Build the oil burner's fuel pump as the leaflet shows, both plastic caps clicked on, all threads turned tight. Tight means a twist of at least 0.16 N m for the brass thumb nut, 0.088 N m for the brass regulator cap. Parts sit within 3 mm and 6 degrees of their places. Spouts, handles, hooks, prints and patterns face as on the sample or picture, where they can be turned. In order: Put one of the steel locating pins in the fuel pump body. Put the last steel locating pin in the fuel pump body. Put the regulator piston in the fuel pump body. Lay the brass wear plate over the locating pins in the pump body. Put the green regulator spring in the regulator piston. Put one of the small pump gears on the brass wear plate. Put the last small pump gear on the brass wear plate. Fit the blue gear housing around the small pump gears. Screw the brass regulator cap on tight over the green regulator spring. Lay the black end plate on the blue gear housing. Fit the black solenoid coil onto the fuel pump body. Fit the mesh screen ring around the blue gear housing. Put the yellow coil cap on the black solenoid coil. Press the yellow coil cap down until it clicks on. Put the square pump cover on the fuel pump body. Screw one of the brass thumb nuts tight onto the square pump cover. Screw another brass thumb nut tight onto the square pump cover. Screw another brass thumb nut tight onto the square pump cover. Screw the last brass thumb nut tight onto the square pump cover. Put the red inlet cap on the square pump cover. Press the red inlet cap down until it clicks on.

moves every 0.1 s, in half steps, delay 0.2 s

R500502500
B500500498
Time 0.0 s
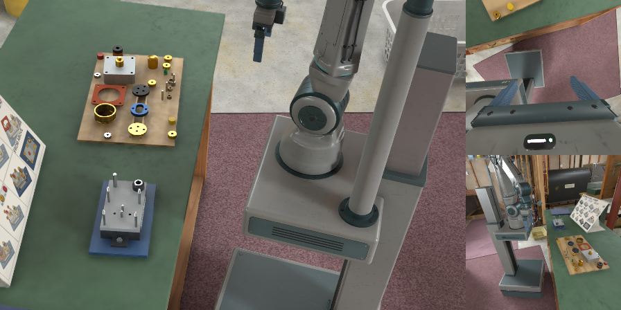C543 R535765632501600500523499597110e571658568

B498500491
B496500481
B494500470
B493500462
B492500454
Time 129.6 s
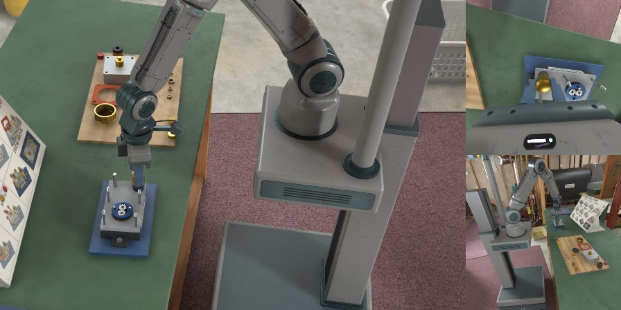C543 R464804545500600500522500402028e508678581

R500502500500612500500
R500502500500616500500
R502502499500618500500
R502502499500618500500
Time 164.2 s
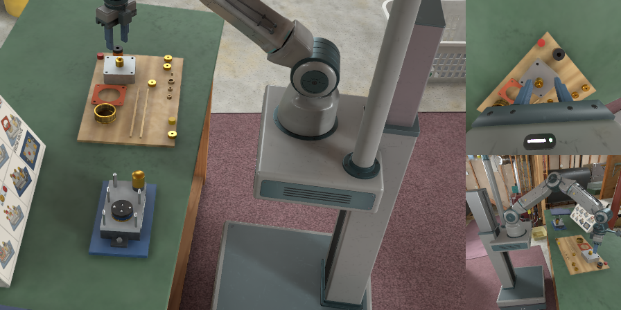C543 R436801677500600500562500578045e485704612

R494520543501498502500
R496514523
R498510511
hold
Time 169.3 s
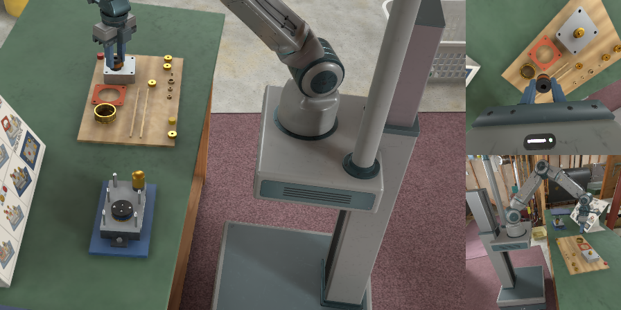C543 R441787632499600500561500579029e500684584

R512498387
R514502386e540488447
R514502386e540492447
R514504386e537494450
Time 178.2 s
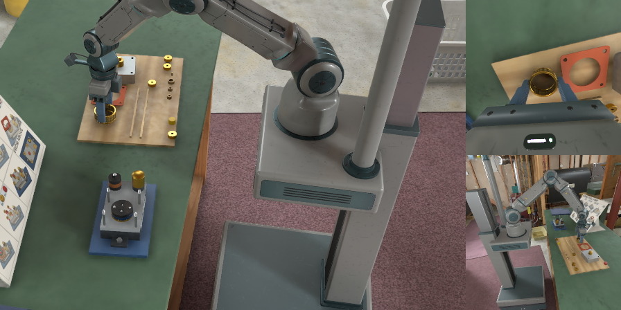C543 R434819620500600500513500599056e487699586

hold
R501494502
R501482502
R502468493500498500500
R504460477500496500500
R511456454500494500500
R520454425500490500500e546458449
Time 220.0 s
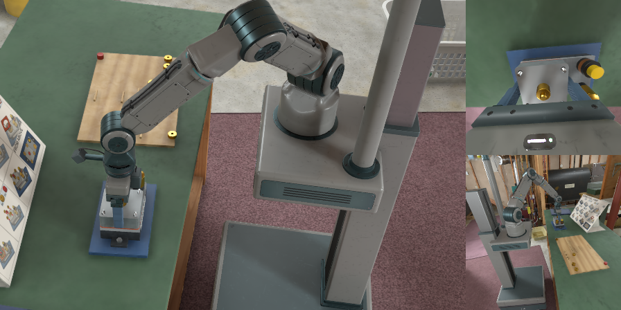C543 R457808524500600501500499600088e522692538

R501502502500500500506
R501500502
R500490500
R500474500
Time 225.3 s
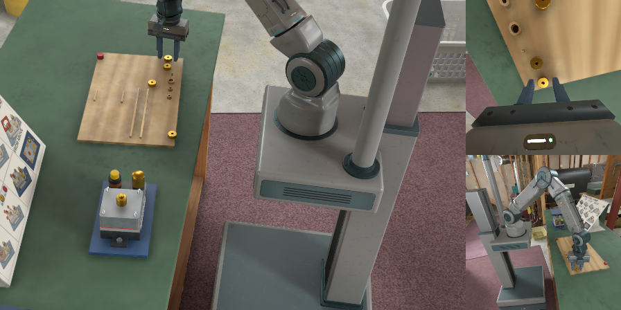C543 R471820689501600500402501519037e502695641

R500504500
hold
hold
R500502500500500500463
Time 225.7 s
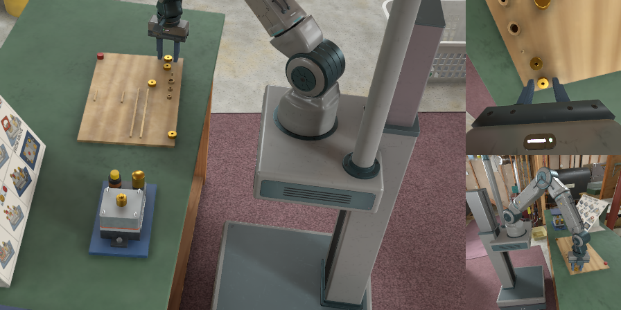C543 R471821689501600500402501519037e502696641

hold
hold
hold
R500500500
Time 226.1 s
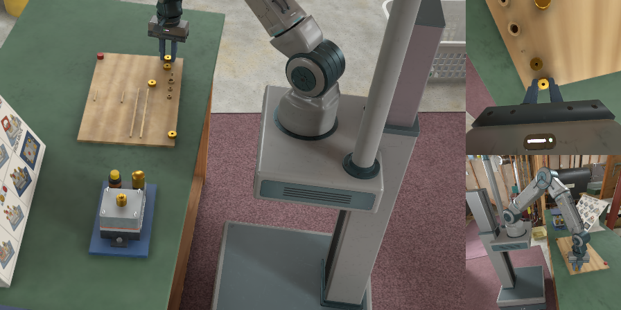C543 R471821689501600500402501519021e502696641

R500488500
R501476497
R502466487500494500500
R500464470500488500500
R498466441500478500500e513458455
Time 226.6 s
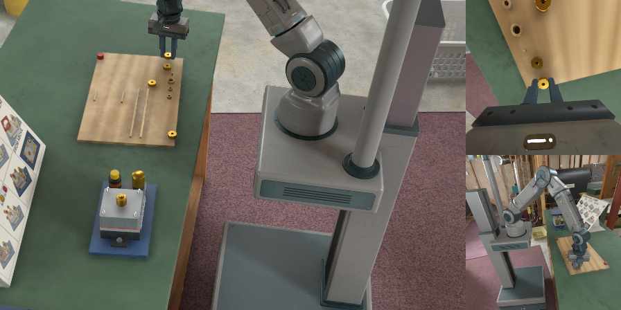C543 R471817689501600500402501518021e503694640

R497468414500468500500
R496470395500462500500
R498472388500460500500
R498474388500460500500
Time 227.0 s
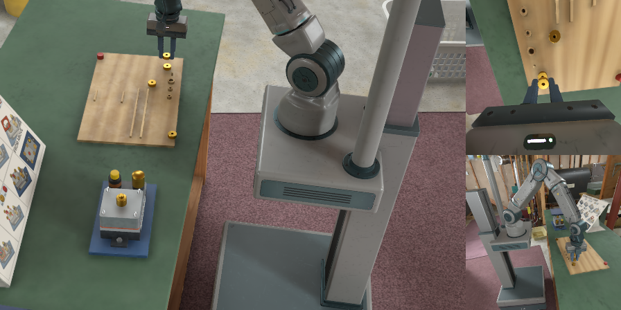C543 R471810676500600500400500501021e506687632

R499476386499460498500
R498478388499460498500
R497478386500460500500e529466439
R497478386500462500500e529470439
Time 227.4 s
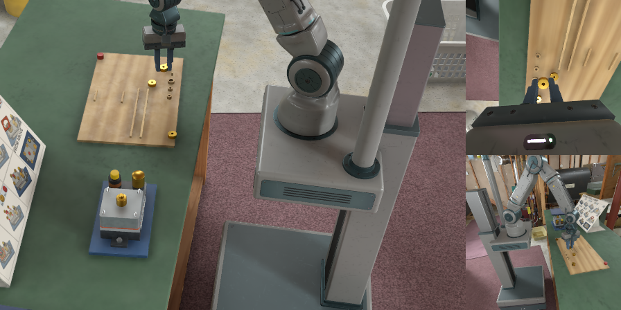C543 R470804653501600500404501473021e511677620

R497478386500462500500e531472444
R497480386500460500500e531476450
R497480386498460501500e530478455
R499482386497460499500
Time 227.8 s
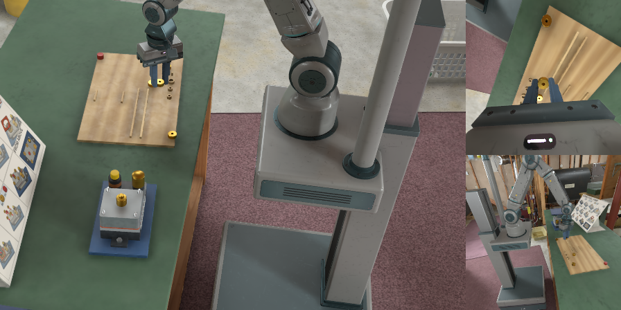C543 R469800630500600501415501447021e517672609

R499482386499460498500
R497484386500460500500
R497482386500460500500
R497484386498460501500
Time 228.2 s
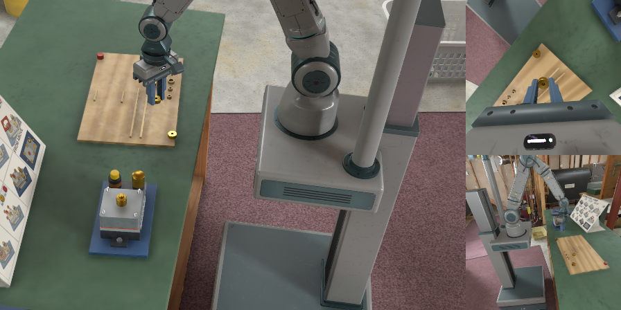C543 R469795606501600501433501426021e521668600

R497486386498460501500
R496486384498462501500
R496486384500462500500
R496488384500460500500e500504460
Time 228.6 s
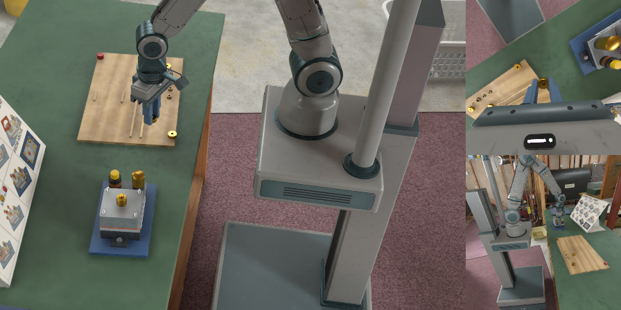C543 R468792583500600501457500410021e524667593

R496492384500460500500e496508459
R496492384498460501500e493510462
R497494386498460501500
R497496386498460501500
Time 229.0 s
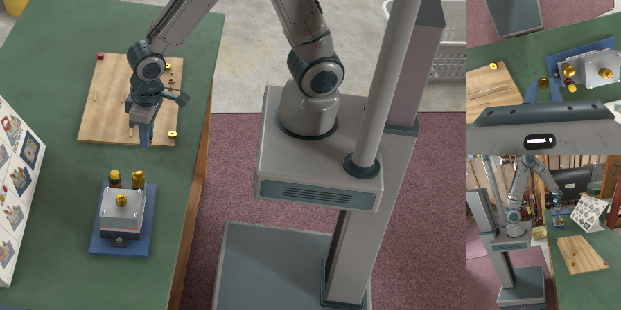C543 R467789559500600501483501401021e524668585

R498500384500460500500
R496506384500460500500
R496512389500462500500
R498520405499466498500
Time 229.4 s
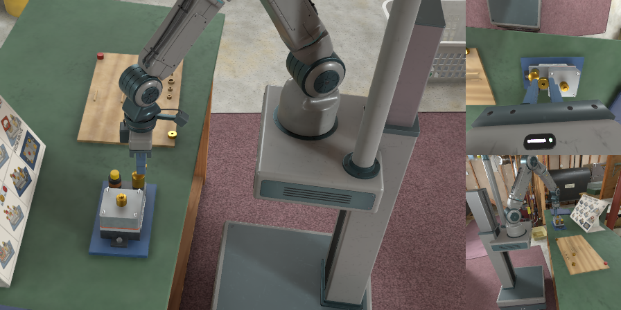C543 R467788536500600501512501401021e520671577

R498524424498472501500
R499528451498480501500e485522469
R501526472498486501500
R500520489
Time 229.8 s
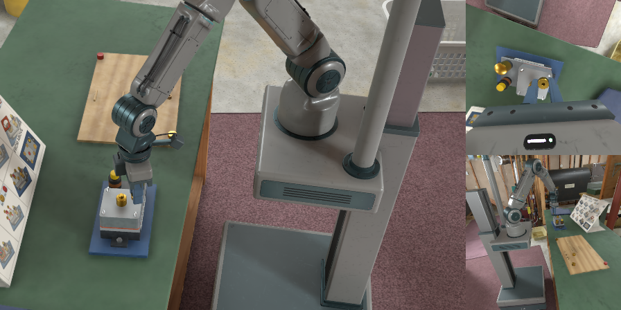C543 R466792517500600501534501406021e514678568

R499512498500496500500
hold
hold
hold
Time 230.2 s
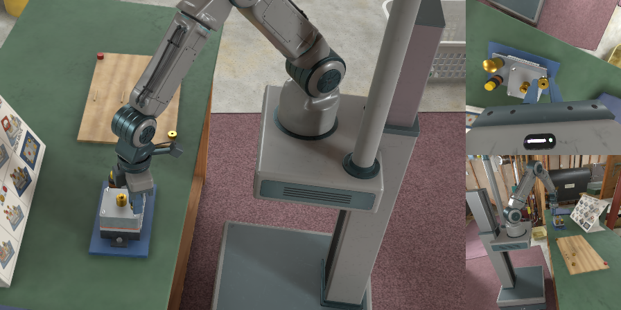C543 R466795515500600500539500408021e512681565

R499510503
R498518501
R498520501
R500516500
R500516500
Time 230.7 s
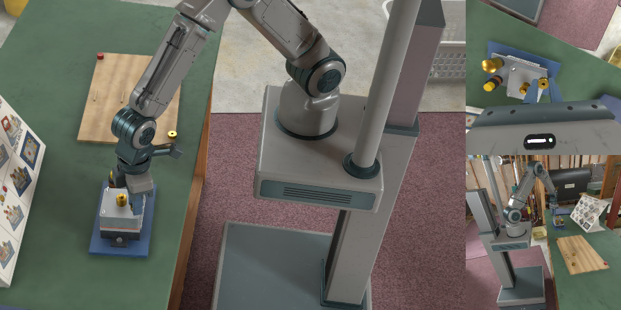C543 R466797515500600500539500408021e511681564

R500518500
R500514500
hold
hold
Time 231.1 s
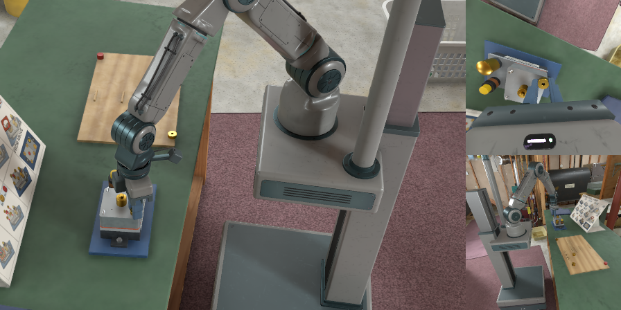C543 R466800515500600500539500408021e509683564

R500506500500546500500
R500506500500592500500
R500506500500618500500
R500506500500620500500e528496466
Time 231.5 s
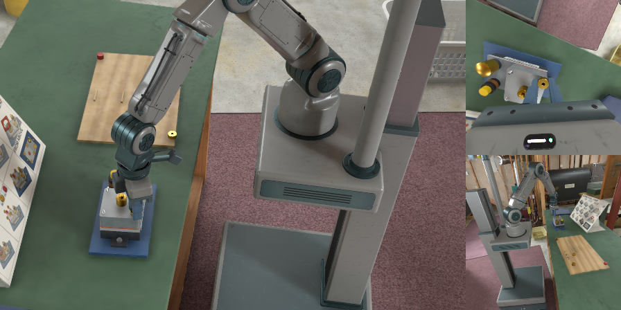C543 R466800515500600500529500404021e510683563

R500506500500620500500
R500506500500620500500
R500506500499620498500
R500506500499620498500e529504468
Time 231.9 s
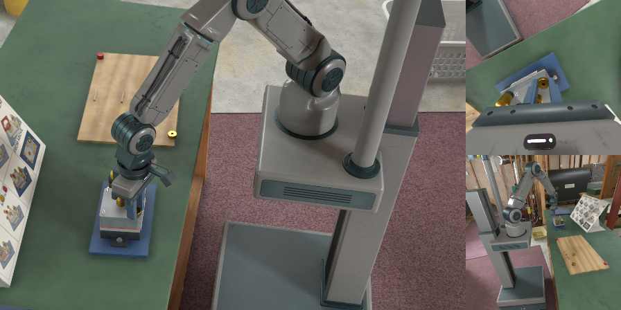C543 R466800515500600500450500413021e515682557

R500506500499620498500
R500506500502620499500
R500506500502620499500
R500506500499620498500
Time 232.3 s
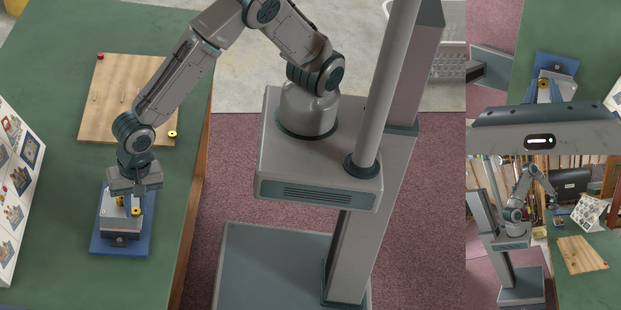C543 R466800515500600499402500478021e520683551

R500506500499620498500e528508464
R500506500499620498500
R500506500499620498500
R500508500499620498500
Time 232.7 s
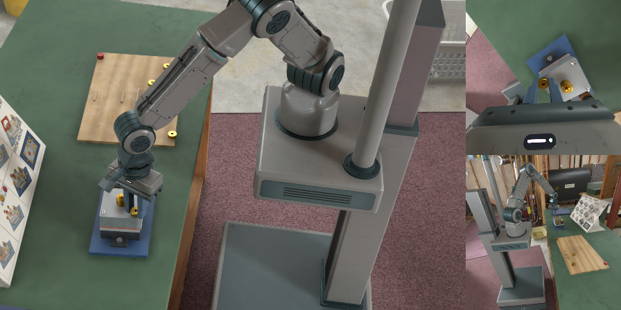C543 R466800515500600499418500557021e526684545

R500508500499620498500
R499508498499620498500e527520463
R499508498499620498500e529524462
R499508498499620498500e527524463
